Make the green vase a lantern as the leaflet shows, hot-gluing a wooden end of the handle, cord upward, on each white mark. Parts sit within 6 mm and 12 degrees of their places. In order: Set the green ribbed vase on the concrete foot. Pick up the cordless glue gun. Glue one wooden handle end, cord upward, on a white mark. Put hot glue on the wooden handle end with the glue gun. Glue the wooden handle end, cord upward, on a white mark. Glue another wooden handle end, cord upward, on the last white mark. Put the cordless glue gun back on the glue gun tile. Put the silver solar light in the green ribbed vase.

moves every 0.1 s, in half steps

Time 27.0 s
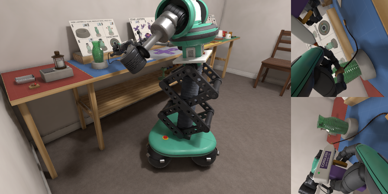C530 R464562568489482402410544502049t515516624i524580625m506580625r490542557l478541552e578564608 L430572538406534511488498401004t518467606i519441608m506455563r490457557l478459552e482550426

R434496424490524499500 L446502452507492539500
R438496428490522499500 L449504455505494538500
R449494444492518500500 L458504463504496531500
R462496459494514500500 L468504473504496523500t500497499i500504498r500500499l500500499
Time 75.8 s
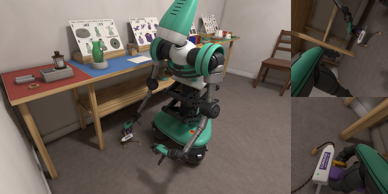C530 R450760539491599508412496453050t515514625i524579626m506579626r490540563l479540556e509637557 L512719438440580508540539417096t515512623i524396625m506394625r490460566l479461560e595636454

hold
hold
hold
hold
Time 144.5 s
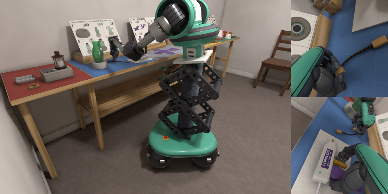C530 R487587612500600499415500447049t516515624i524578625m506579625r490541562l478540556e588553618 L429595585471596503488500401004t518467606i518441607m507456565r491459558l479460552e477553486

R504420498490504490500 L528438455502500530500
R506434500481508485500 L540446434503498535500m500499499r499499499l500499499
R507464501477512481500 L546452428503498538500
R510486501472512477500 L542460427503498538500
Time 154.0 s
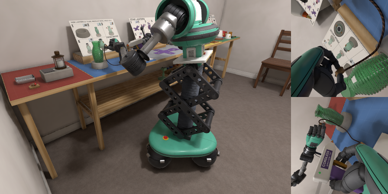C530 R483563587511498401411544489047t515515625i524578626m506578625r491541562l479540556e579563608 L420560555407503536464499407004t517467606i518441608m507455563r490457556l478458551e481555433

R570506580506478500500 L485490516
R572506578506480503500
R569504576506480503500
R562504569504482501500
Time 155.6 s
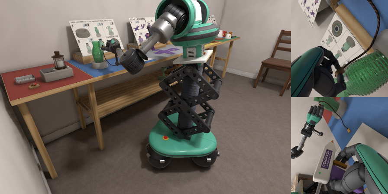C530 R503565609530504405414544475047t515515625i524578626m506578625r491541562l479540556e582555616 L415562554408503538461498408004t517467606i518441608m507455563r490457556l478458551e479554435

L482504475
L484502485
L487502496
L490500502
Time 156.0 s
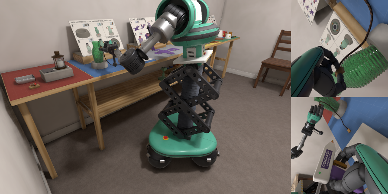C530 R503565609530504405414544475047t515515625i524578626m506578625r491541562l479540556e582555616 L411563552408503538462498408004t517467606i518441608m507455563r490457556l478458551e480554433

L494500503
hold
hold
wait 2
L497498500
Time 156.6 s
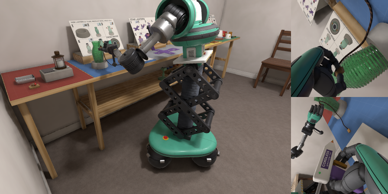C530 R503565609530504405414544475047t515515625i524578626m506578625r491541562l479540556e582555616 L411563552408503538462498408004t517467606i518441608m507455563r490457556l478458551e479554434

Lt502496499
hold
hold
L497500500
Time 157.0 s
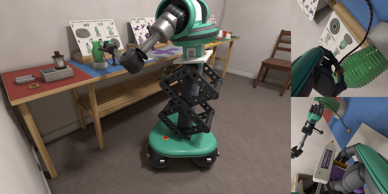C530 R503565609530504405414544475047t515515625i524578626m506578625r491541562l479540556e582555616 L411563552408503538462498408004t518467606i518441607m507455563r490457556l478458551e479553434

L496500502
hold
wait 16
Lt500496498
hold
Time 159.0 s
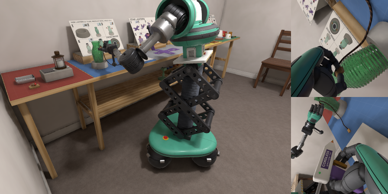C530 R504565609530504405414544475047t515515625i524578626m506578625r491541562l479540556e582555616 L410563552408503538462498408004t518467606i518441607m507455563r490457556l478458551e479553434

hold
hold
hold
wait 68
Lt499496498
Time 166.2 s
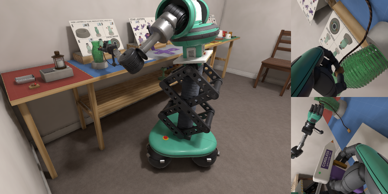C530 R503565609530504405414544475047t515515625i524578626m506578625r491541562l479540556e582555616 L410563552408503538462498408004t518467606i518441607m507455563r490457556l478458551e479553434

hold
hold
hold
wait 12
L501498499
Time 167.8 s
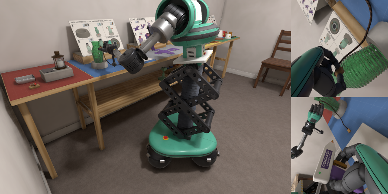C530 R503565609530504405414544475047t515515625i524578626m506578625r491541562l479540556e582555616 L410563552408503538462498408004t517467606i518441607m507455563r490457556l478458551e479553434

L506500497
L508500497
L508498497
hold
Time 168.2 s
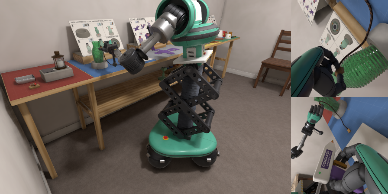C530 R503565609530504405414544475047t515515625i524578626m506578625r491541562l479540556e582555616 L411563552408503538462498408004t517467606i518441608m507455563r490457556l478458551e479554434

hold
hold
L504502498
L507502498
L507500498
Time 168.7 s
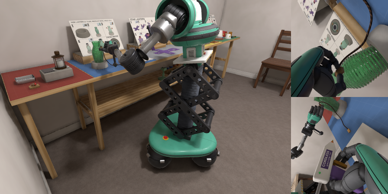C530 R503565609530504405414544475047t515515625i524578626m506578625r491541562l479540556e582555616 L412563551408503538462498408004t517467606i518441608m507455563r490457556l478458551e480554433

hold
hold
hold
Rt501512498i500495499m500495499
Rt502519496i500491498m500492498r499500499l500500499
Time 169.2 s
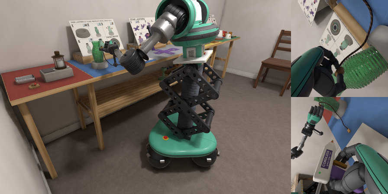C530 R503565609530504405414544475046t515516625i524577626m506578625r490541562l479540556e582555616 L412563551408503538462498408004t517467606i518441608m507455563r490457556l478458551e480554433

Rt502525495i499488498m500488498r499500497l500500498
Rm500488497
Rr500501497l500501498
Rt501518496i499490498r500501497l500501498
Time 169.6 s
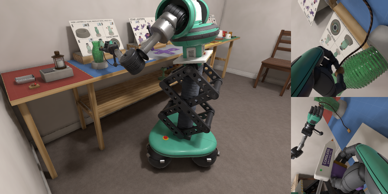C530 R503565609530504405414544475038t516522624i524575625m506575625r490541559l478541554e582555616 L412563551408503538462498408004t517467606i518441608m507455563r490457556l478458551e480554433

Rl500501498
hold
Rt501514497i499493499m500492498r500501499
Rt500505500i500498500m500497500r500501500
Rt500499500i500501500m500501500r500500501l500500501
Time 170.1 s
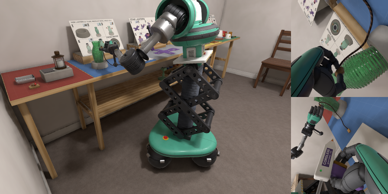C530 R503565609530504405414544475042t515519625i524576626m506576626r490542557l478541552e582555616 L412563551408503538462498408004t517467606i518441608m507455563r490457556l478458551e480554433

Rt500499500i500501500m500501500
Rt501501499i500500499m500500499
Ri500500499m500500499
Ri500499500
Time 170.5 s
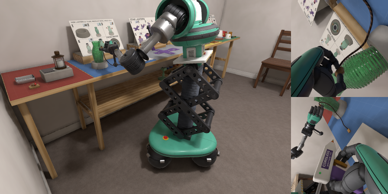C530 R503565609530504405414544475051t515514624i524580625m506580625r490542558l478541553e582555616 L412563551408503538462498408004t517467606i518441608m507455563r490457556l478458551e480554433

Rt500504500r500498508l501498507
Rt500510499i499495500m500494499r500498507l501498505 Lt501496498
Rt501517498i499490499m500490499r500500502l501499502
Rt502522496i499488499m500488498r500500497l501500498
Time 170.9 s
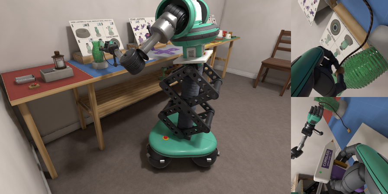C530 R503565609530504405414544475044t515518624i524578625m506578625r490541563l479539557e582555616 L412563551408503538462498408004t517467606i518441608m507455563r490457556l478458551e480554433

Rt502518497i499490499m500490498
Rt501512498i499493499m500493499r500500497l501501498
Rt500506499i500496499m500496499r500500497l500501498
Rt500503500i500498500m500497500l500500498
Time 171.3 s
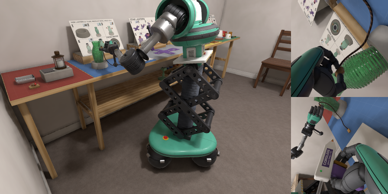C530 R503565609530504405414544475043t515519624i524577625m506577625r490540560l479540554e582555616 L412563551408503538462498408004t517467606i518441608m507455563r490457556l478458551e480554433

Rt500503500m500498500r500501498l500500498
Ri500498500l500501498
Rt501505499l500501499
Rr500501501l500500501
Rt501505499m500497499r500500502
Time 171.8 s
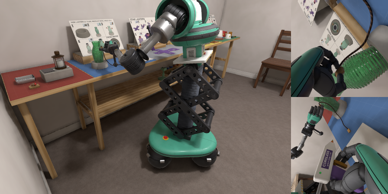C530 R503565609530504405414544475048t515516624i524578626m506579626r490541558l478541553e582555616 L412563551408503538462498408004t517467606i518441608m507455563r490457556l478458551e480554433

Rl500499502
Ri500498500r500500502
Rl501500501
Rr500500501l501500501 L506498497
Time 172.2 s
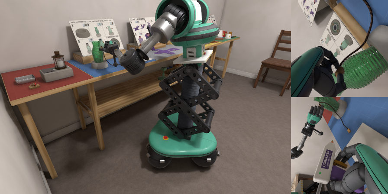C530 R503565609530504405414544475049t515515624i524579626m506579625r490541561l478540555e582555616 L412563551408503538462498408004t517467606i518441608m507455563r490457556l478458551e480554433

Rt501505500 L522498491
Rr500499501l500500501 L538500483500498497500
L546502475497498489500
L542504470494498480500
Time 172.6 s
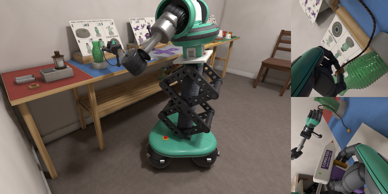C530 R503565609530504405414544475049t515515625i524579626m506579625r490541562l479540556e582555616 L419563548408506538462499407004t517467606i518441608m507455563r490457556l478458551e482553428

L525508471491498472500
L509512473489498465500
L501510473489496462500
L501510473489496462500
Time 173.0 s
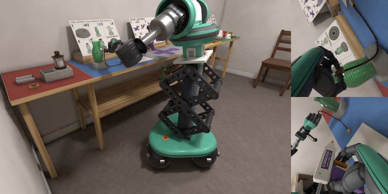C530 R503565609530504405414544475049t515515625i524579626m506579625r490541562l479540556e582555616 L422566542411530535464500407004t517467606i518441608m507455563r490457556l478458551e477540422

L502510472489496462500
L499510472488496464500
L501510473489498462500
L499510475489498462500
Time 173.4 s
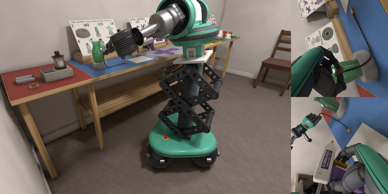C530 R503565609530504405414544475049t515515625i524579626m506579625r490541562l479540556e582555616 L423570536421554529466502406004t517467606i518441608m507455563r490457556l478458551e473528420

L498510473489496462500
L499510475489496462500
L501512473487496461500
L499516477487498461500
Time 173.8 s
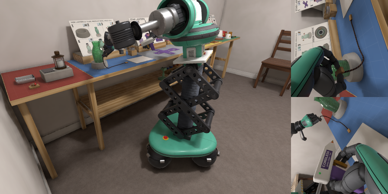C530 R503565609530504405414544475049t515515625i524579626m506579625r490541562l479540556e582555616 L423573530438575521469502405004t517467606i518441608m507455563r490457556l478458551e472522420

L497526483489498462500
L493534487489496462500e484500523
L491540489489496462500e481504529
L490540490488496464500
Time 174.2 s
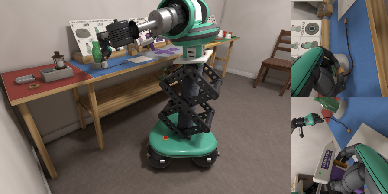C530 R503565609530504405414544475049t515515625i524579626m506579625r490541562l479540556e582555616 L422580527460590513472502404004t517467606i518441608m507455563r490457556l478458551e469522424

L490542490488496464500
L490540490489496465500
L490542490489496465500
L491538492489496468500
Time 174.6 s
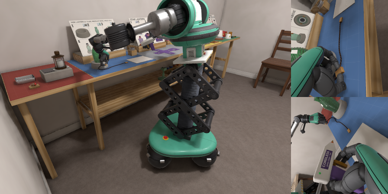C530 R503565609530504405414544475049t515515625i524579626m506579625r490541562l479540556e582555616 L421589525484599505475500403004t517467606i518441608m507455563r490457556l478458551e465526432

L493530493494498475500
L496520496495498482500
L497512497497498489500
L499508499497500494500
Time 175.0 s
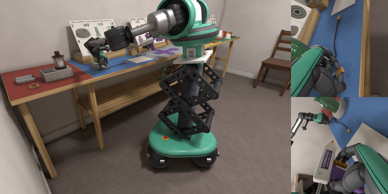C530 R503565609530504405414544475049t515515625i524579626m506579625r490541562l479540556e582555616 L420594524498600500476500403004t517467606i518441608m507455563r490457556l478458551e463528437

L499504499498500496500
hold
hold
L501506499
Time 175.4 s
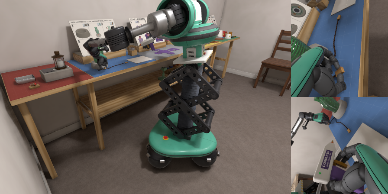C530 R503565609530504405414544475049t515515625i524579626m506579625r490541562l479540556e582555616 L420595524501600500476500403004t517467606i518441608m507455563r490457556l478458551e463529438

L501514499
L500520500500500503500
L500520500
L503518500
